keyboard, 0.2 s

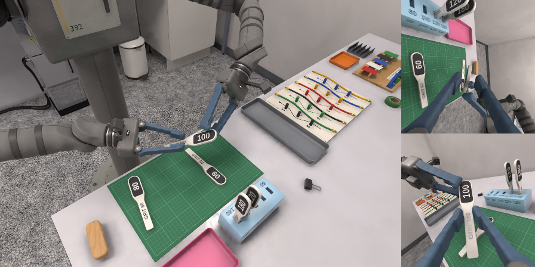R -33 507 424, 99 11 3, 1 21 -98, 19. L 50 463 438, -44 49 -75, -58 -80 -18, 28. Camera 650, 4 74 67, 100 -5 0

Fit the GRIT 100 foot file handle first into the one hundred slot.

R> x19 L> a1 f2 s3
